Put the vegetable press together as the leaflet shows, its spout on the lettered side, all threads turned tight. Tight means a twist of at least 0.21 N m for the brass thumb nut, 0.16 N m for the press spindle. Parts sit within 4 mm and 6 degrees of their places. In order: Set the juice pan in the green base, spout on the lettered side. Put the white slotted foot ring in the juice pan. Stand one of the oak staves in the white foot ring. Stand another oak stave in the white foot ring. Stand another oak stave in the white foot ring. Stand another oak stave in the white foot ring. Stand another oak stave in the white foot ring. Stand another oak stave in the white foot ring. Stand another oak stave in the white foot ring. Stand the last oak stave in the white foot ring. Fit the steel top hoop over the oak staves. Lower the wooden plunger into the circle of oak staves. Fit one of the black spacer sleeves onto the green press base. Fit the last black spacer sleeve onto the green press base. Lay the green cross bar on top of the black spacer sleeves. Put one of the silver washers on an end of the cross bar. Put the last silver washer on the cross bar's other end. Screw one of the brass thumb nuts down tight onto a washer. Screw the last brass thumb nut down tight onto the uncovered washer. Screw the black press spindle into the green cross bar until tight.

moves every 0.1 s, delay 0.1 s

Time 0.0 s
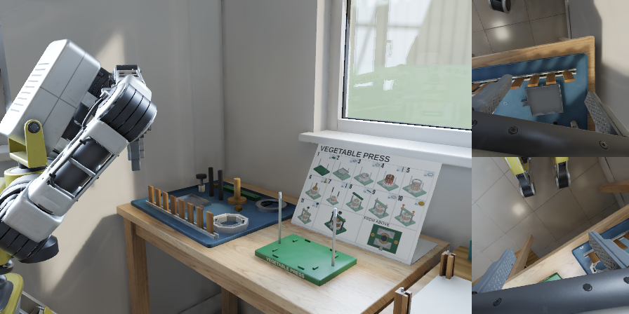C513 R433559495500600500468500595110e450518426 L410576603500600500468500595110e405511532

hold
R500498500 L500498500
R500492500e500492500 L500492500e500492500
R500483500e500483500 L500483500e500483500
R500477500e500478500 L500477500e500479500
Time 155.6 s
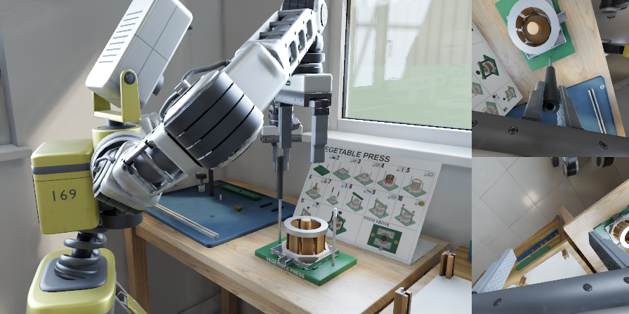C513 R526535411500600500471500596110e493513355 L531573522500600500400500493019e474529565

L500532500
L500536500
L500538500e501514502
L500537500
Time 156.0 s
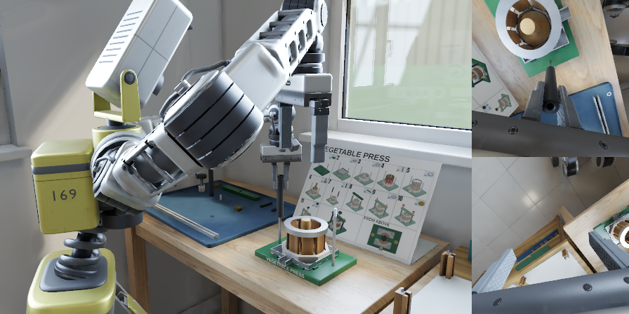C513 R526535411500600500471500596110e493513355 L530588522500600500400500493019e474536567

L500533500
L500530500
L500524500
L500519500
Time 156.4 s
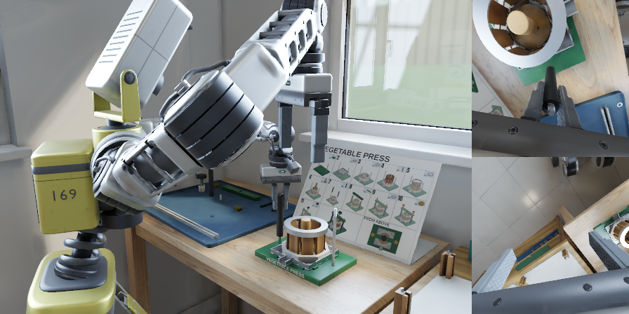C513 R526535411500600500471500596110e493513355 L531602522500600500400500493019e474542567

L500513500
L500508500
L500503500
hold
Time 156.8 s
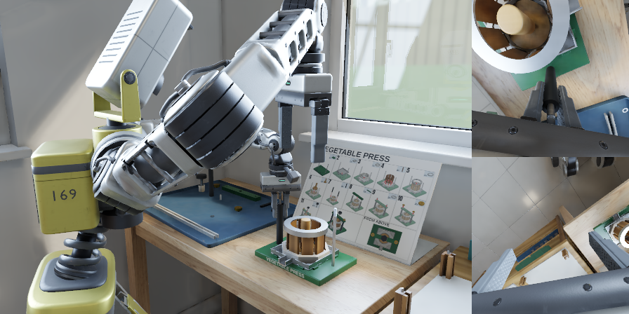C513 R526535411500600500471500596110e493513355 L530607522500600500400500493019e475545567

hold
L500501500500500500515
hold
hold
hold
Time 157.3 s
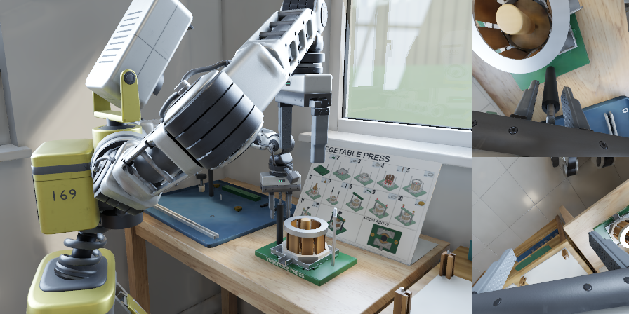C513 R526536411500600500471500596110e493513355 L530608522500600500400500493034e475545567

L500493500
L500481500
L500469500
L500461500
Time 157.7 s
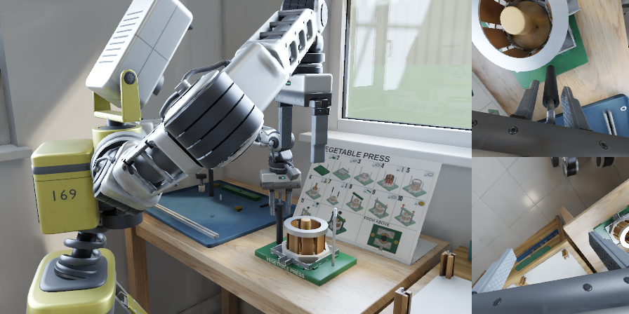C513 R526535411500600500471500596110e493513355 L531604522500600500400500493034e475543567

L500461500
L500466500
L496475504
L489486510500499500500
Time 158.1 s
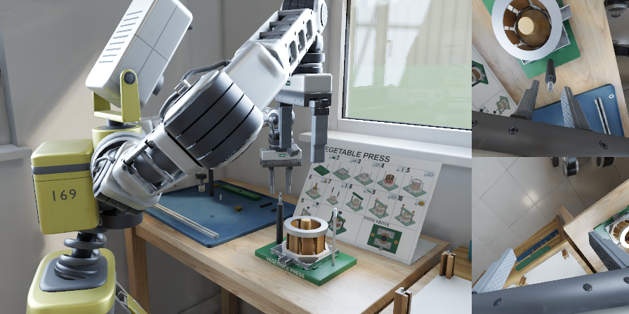C513 R526535411500600500471500596110e493513355 L531587522500600500400500493034e474536567

L481495517500498500500
L475503524500497500500
L470509529500497500500e469502525
L466514531500496501500
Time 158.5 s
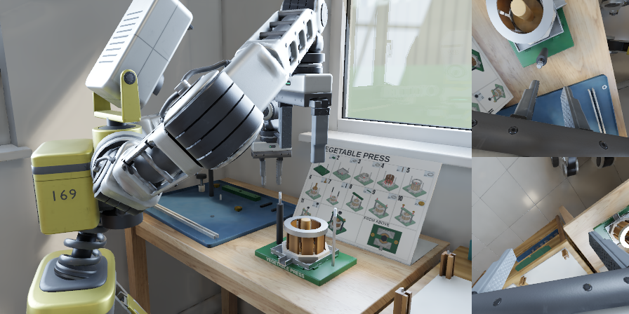C513 R526535411500600500471500596110e493513355 L523584529501600500400501490034e466535574

L464516532500496501500
L464519532500496500500
L466520531500497500500
L469521528500497501500
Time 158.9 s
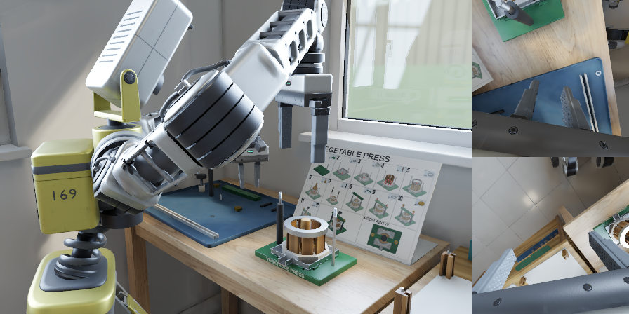C513 R526535411500600500471500596110e493513355 L507591542501600500401501484034e448539585

L475522523500497501500
L482521517
L489516510500499500500
hold
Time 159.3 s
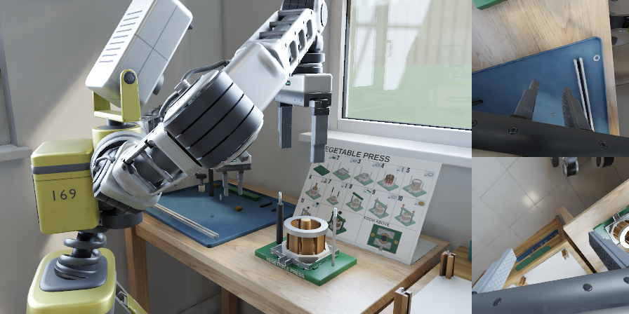C513 R526535411500600500471500596110e493513355 L495601553500600499402500481034e433543589

hold
hold
L500500500
B504500499
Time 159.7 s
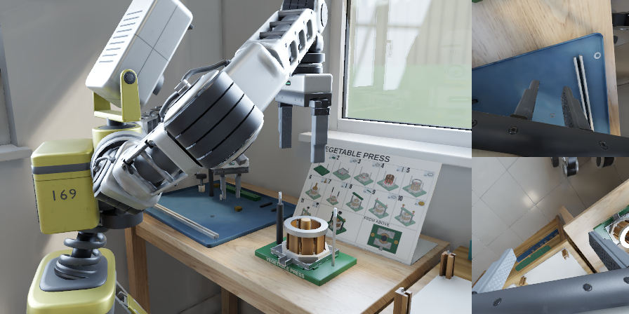C513 R526535411500600500471500596110e493513355 L494602553500600499402500480034e431544589

B517500497
B532500494
B544500491
B547499490
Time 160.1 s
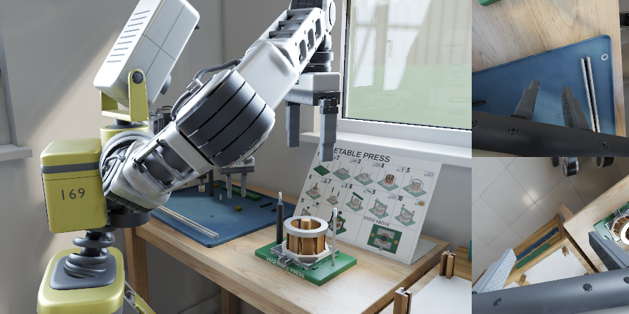C513 R532535412500600500472500596110e499513357 L501602555501600500402501481034e439544591

B541499492
B528500495
B512500497
B501500489
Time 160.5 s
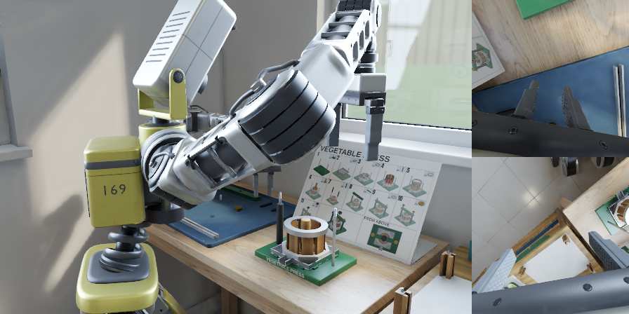C513 R549536414500600500474500597110e514513360 L522603558500600499401500484034e460544596

B497500473
B498500456
R500500499 L501500499 B500500446
L501500499 B501500444
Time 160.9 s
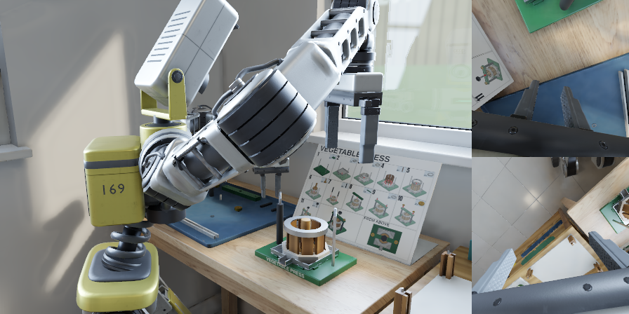C513 R544535407500600500482500598110e505513355 L528602552500600499400500491034e470544595

B501500451
R500500500 L500500500 B500500465
B500500484
R501500501 L499500501
